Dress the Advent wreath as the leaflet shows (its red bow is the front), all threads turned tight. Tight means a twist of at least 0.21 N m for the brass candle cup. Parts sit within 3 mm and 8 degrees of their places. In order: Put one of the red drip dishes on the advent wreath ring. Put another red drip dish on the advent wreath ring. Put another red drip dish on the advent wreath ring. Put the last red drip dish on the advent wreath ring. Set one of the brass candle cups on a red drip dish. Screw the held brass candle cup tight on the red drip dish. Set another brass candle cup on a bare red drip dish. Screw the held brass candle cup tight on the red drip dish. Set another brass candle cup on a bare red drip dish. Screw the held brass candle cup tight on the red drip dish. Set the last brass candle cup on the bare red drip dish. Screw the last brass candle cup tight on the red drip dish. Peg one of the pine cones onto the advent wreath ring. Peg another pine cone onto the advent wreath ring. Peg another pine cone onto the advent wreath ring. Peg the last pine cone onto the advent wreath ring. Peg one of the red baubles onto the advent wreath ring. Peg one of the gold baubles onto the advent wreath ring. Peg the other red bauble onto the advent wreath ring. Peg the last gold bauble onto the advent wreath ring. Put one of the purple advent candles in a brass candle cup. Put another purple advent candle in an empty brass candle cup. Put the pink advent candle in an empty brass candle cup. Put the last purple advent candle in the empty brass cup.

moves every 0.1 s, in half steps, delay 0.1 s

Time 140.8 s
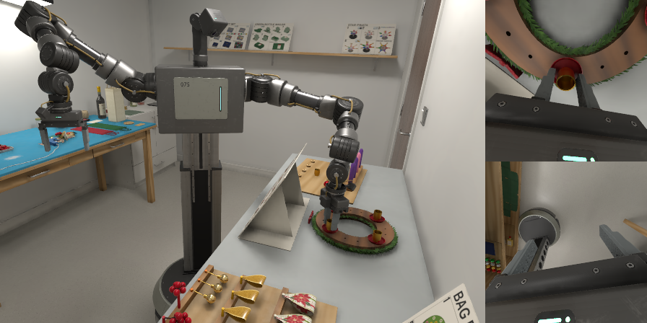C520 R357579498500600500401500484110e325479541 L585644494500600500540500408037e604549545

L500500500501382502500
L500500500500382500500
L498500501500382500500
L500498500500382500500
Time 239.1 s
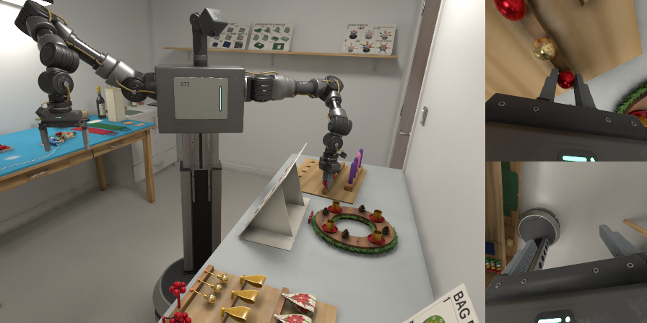C520 R357579498500600500401500484110e325478541 L606645584500600500528500404028e609538632

L512430469500494500500e500494500
L522432439500488500500e517494465
L533450411500484500500e530496430
L540470396502482499500e533504411
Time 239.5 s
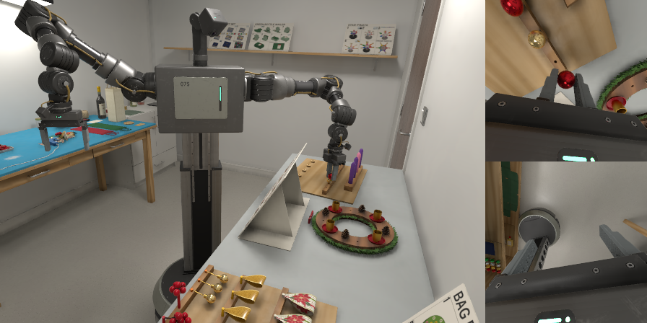C520 R357579498500600500401500484110e325478541 L610631574500600499534499406028e611536628

L542484389502482499500
L544492391500482500500
L542498392500482500500
L541498390500482500500
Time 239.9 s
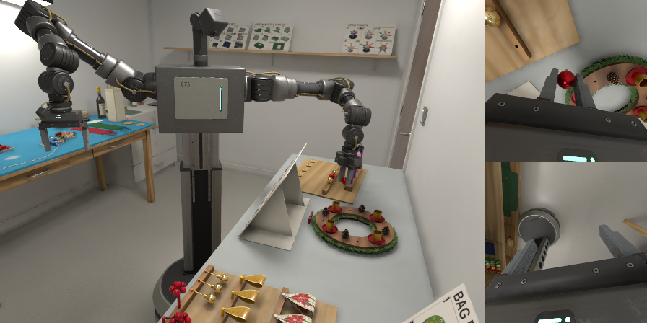C520 R357579497500600500401500484110e325478541 L618629554500600500545500411028e616537613

L540500393499484498500
L542500389499482498500
L542500392499482498500
L544500391500482500500e488500382
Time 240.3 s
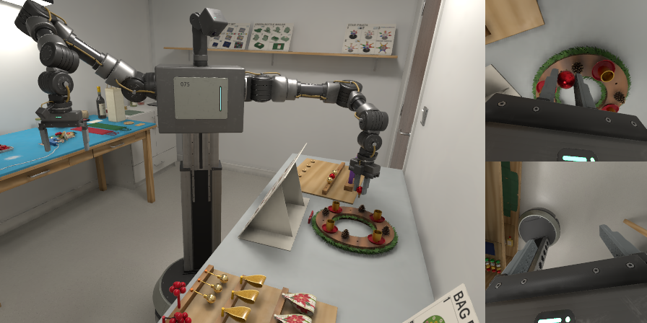C520 R357579498500600500401500484110e325478541 L626629532500600500555500417028e618537590

L542502392499484498500e481498380
L544504391500484497500
L540514396500484497500
L537526403499484498500
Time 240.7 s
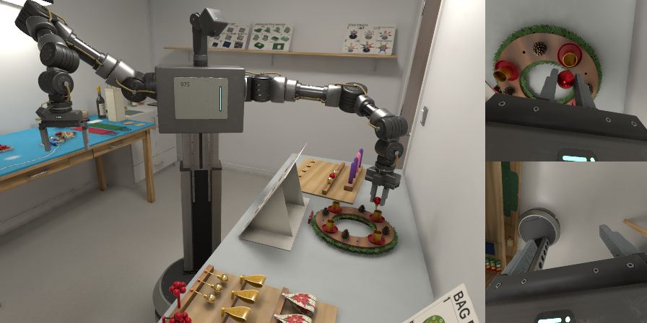C520 R357579498500600500401500484110e325478541 L634630510499600500565501424028e614538565

L527540433499486498500
L517550465500488497500
L508538491
L503516500
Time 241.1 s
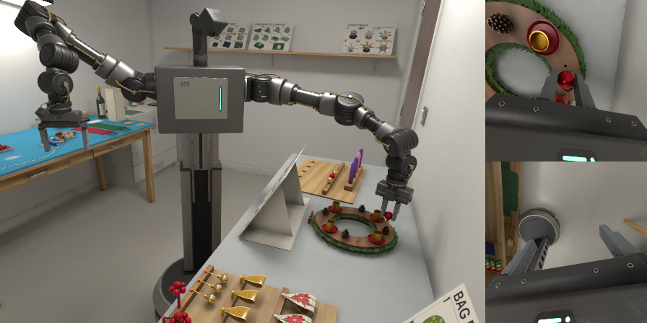C520 R357580497500600500401500484110e325478541 L639638498500600501572500430028e603545543

hold
hold
hold
L496508501
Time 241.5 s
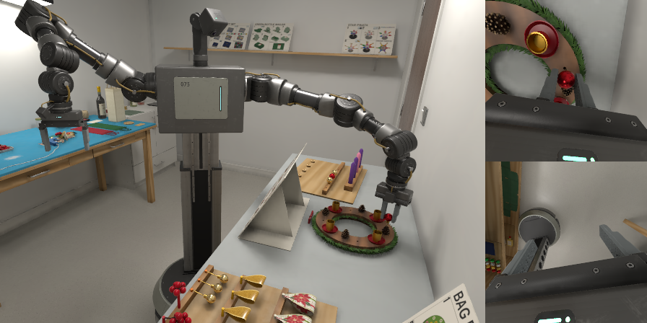C520 R357579498500600500401500484110e325478541 L639639498500600500572500430028e602547542

L494516502
L495520504
L498520501
L500520500
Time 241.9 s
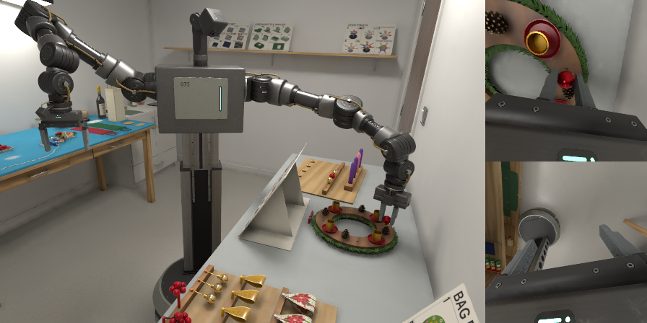C520 R357579498500600500401500484110e325478541 L638642499500600500572500430028e602548543

L500520500
L500516500
L500512500
hold
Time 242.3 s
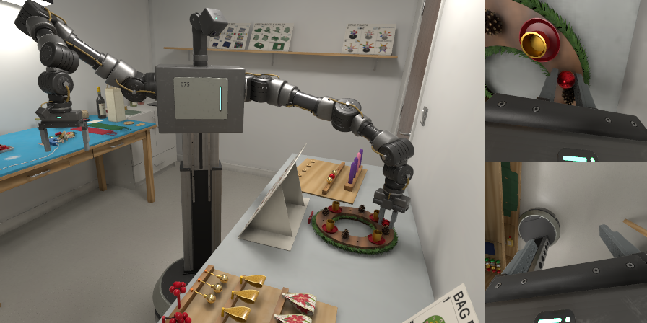C520 R357579497500600500401500484110e325478541 L638646498500600500572500430028e601551541

hold
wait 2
L500502500500500500513
hold
hold
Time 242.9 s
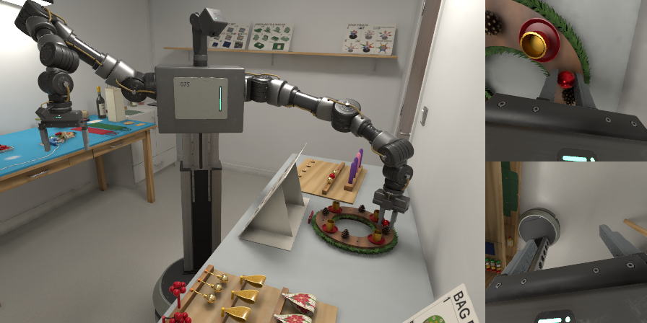C520 R357580498500600500401500484110e325478541 L638646498501600500572500430028e601551541

hold
hold
L500500500
L500488500
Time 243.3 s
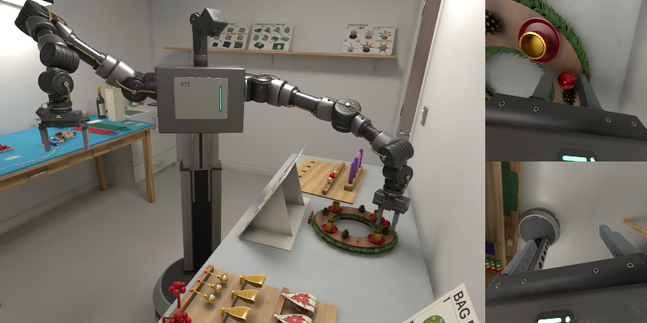C520 R357579498500600500401500484110e325478541 L638646498500600500572500430041e601552541

L501470502
L498450511
L493440530e544446559
L484446556
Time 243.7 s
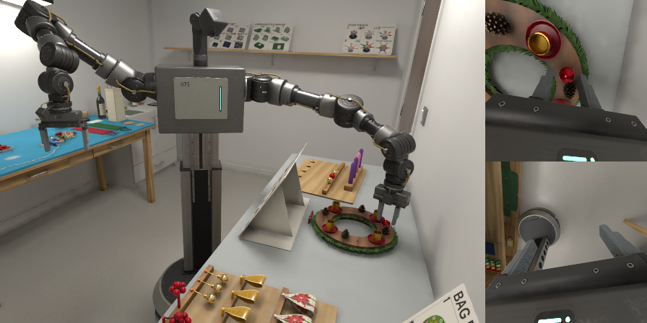C520 R357580497500600500401500484110e325478541 L638638501501600500572500430041e606544548

L477464584
L475482603500500503503
L474494609
L472500610
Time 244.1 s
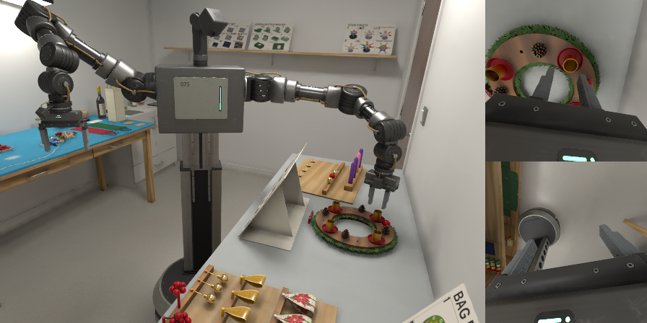C520 R357579498500600500401500484110e325478541 L634632517500600500572499430041e614540566

L471500609
L471500609
L471500609
L470502611
